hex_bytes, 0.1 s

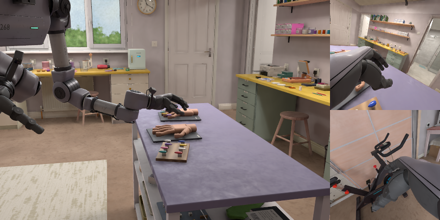R -293 194 544, 70 62 -35, -48 5 -88, 96, tips 15 -12 123, 26 105 124, 5 106 125, -16 106 122, -40 102 103. L 80 312 1249, 85 51 -14, -33 29 -90, 35, tips 15 -21 124, 23 -72 126, 5 -71 125, -11 -40 66, -27 -37 60. Base. Camera 489, 0 24 97, 100 0 0

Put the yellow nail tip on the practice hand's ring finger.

80080080080080080000080080080080080080080080080080080080080080080079C85C86680773A789BA48007807F37FE8497F38008417F37FF8037EA7FE7FC7EB800800800
